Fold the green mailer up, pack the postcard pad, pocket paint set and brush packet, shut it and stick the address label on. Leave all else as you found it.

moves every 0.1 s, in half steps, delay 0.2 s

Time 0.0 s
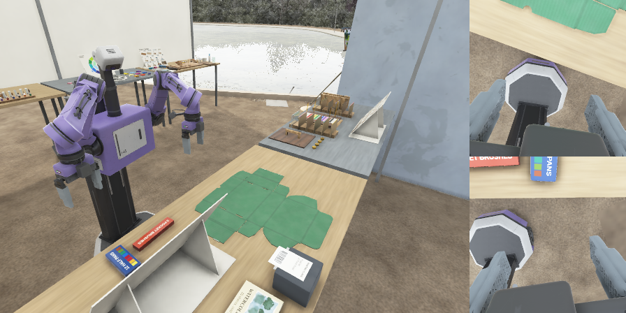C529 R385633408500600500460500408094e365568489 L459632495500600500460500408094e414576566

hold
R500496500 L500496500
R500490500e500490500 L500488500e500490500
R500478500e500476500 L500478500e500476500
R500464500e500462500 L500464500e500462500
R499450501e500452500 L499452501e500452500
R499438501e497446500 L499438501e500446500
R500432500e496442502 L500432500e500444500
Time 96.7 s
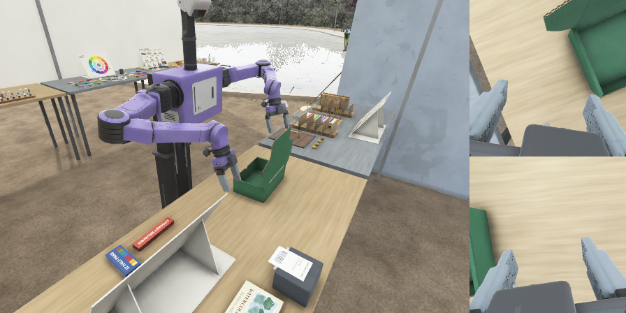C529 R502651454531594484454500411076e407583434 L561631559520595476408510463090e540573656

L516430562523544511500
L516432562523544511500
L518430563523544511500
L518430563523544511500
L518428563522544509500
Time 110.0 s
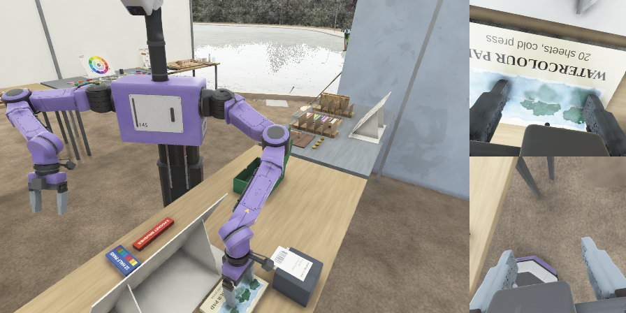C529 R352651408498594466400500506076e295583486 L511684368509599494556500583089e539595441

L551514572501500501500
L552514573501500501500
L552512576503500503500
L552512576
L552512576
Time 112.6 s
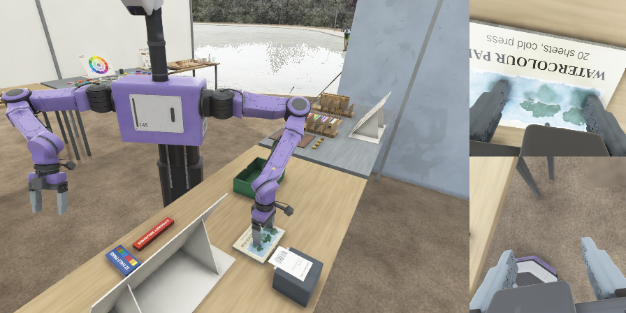C529 R352651408498594466400500506076e295583486 L532684422505600497556500583089e562584486

L500480506
L500464500
L497430500
R500500500e499500499 L496400493500498500500e503480535
L495396465500496500500
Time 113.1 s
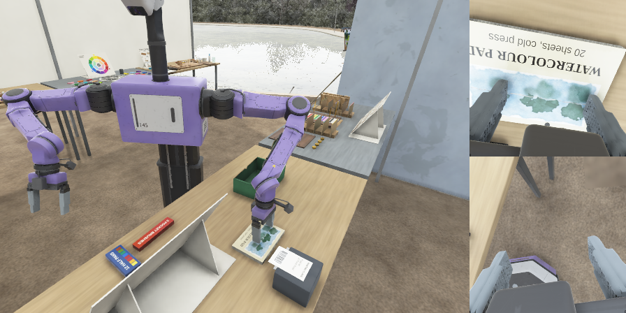C529 R352650408498594466400500506090e295583486 L532679423505600497556500583090e562583490

L499412431501492501500
L503444394501488501500
L504468370501484501500
L503482358501482501500
L502482357499478501500e469520381
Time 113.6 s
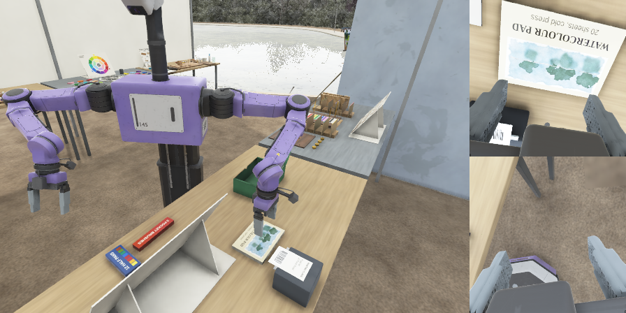C529 R352650408498594466400500506090e296583486 L532664409504600498551500586090e562583483

L498470361499472501500e465516391
L494454374499466501500e463508402
L487428408499460501500e471500432
L480408451499456501500e485488464
L472392504499454501500
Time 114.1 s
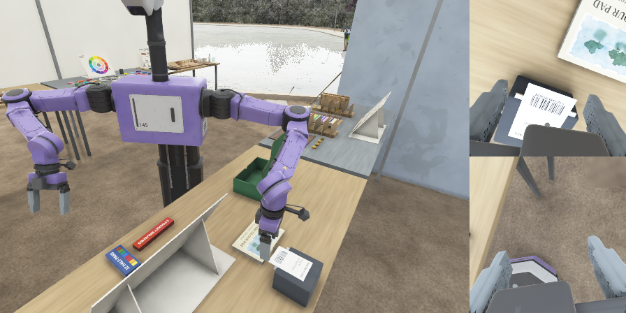C529 R352650408498594466400500506090e295583486 L531657383503600499533500594090e555585462

L469386545499456501500
L467386573499458501500
L466390586500460503500
L465394593501462501500
L465396596503464503500
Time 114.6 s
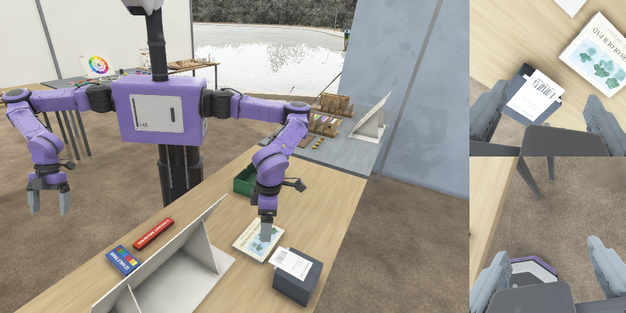C529 R352651408498594466400500506090e296583486 L525635390502600498504502600090e558580468

L461394595503462503500
L459392591503460503500
L456390574503456503500
L457396555503456503500
L467424535503468503500
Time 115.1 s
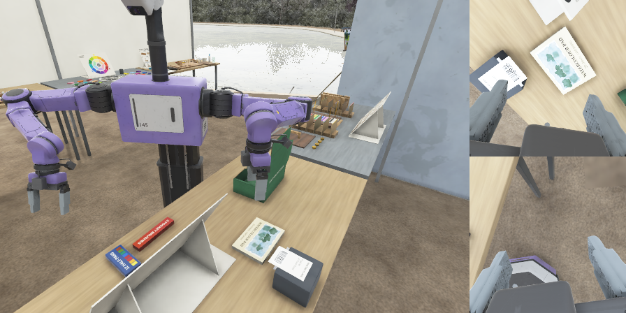C529 R352650408498594466400500506090e295583486 L518614407501600499477501597090e561578477

L481458518
hold
hold
hold
hold
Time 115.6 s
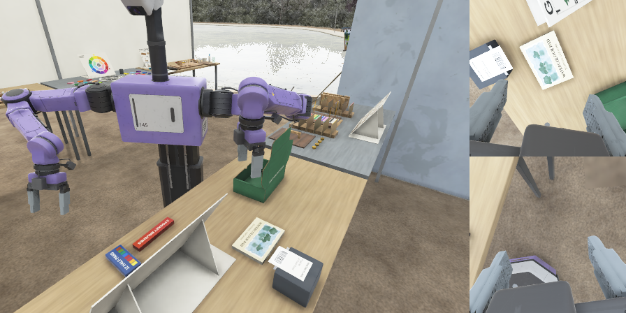C529 R352651408498594466400500506090e295583486 L514604412500600500463500593090e560576476

B499500501
B493500508
B482500522
L503498506 B469499538
L505496513 B458498551
R505494510 L506496514497498500500 B450497561
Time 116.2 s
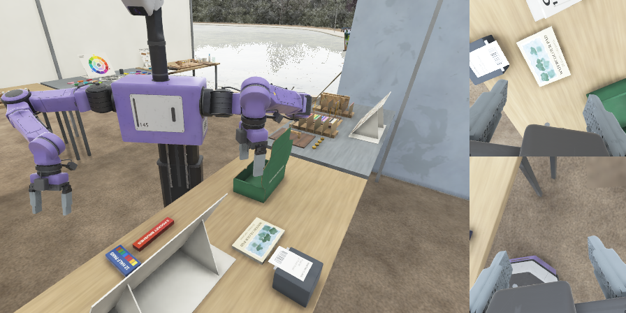C529 R357651409500594466400500501090e298583485 L518605419500600501459499591090e563576491

L502496510 B444497567
R500500500 B442497569
B443497569
B447497566
B454497557
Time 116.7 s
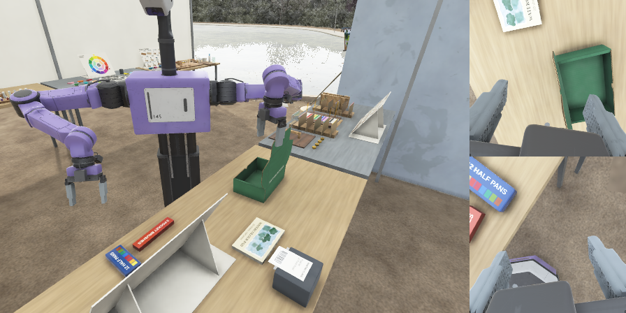C529 R383650424507594467403500478090e307583482 L537604473500600500438500579090e562576555

B464498544
B476499528
R498504493 L500502489 B488500512
R497504492 L498502487 B497500508
B501500517
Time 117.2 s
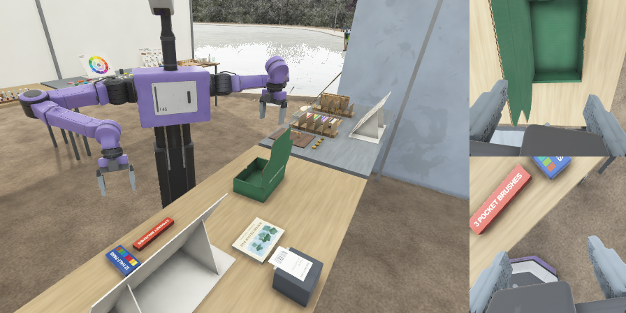C529 R398650438513594468408500461090e313583482 L541604513500600499426501567090e555576590

B501500533
R503498503 B500500547
L503500508500500500500 B500500557
R503498503 B500500565
B500500571
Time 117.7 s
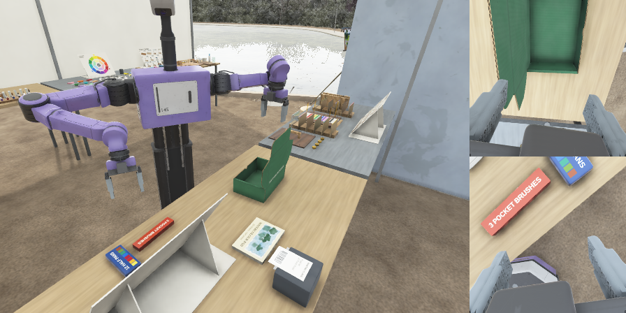C529 R411650435516594470412500452090e324583469 L546604524500600500419500559090e551576607

R501502499 B500500574
B500500575
B500500573
B500500568
B500499560
